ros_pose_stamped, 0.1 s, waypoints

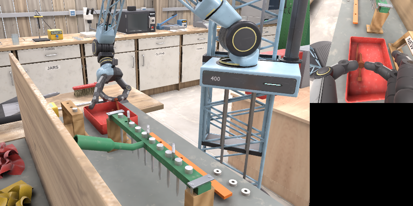R 261 -458 80, 50 51 -70, 77 -63 9, 13, tips 0 -20 157, 30 95 176, 0 17 159, -30 103 174. Camera 1210 144 495, -85 -38 -36, -40 92 -1
pose: {position: {x: 0.2610, y: -0.4579, z: 0.0799}, orientation: {x: -0.824, y: -0.414, z: -0.365, w: 0.126}}
gripper: {position: 0.0134}
thumb: {thumb_x: 0.0000, thumb_y: -0.0198, thumb_z: 0.1570}
index: {index_x: 0.0303, index_y: 0.0947, index_z: 0.1757}
middle: {middle_x: 0.0000, middle_y: 0.0169, middle_z: 0.1591}
ring: {ring_x: -0.0303, ring_y: 0.1028, ring_z: 0.1735}

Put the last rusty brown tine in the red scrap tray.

pose: {position: {x: 0.2609, y: -0.4577, z: 0.0807}, orientation: {x: -0.825, y: -0.417, z: -0.361, w: 0.124}}
gripper: {position: 0.0151}
thumb: {thumb_x: 0.0000, thumb_y: -0.0208, thumb_z: 0.1570}
index: {index_x: 0.0303, index_y: 0.0951, index_z: 0.1757}
middle: {middle_x: 0.0000, middle_y: 0.0179, middle_z: 0.1592}
ring: {ring_x: -0.0303, ring_y: 0.1037, ring_z: 0.1731}
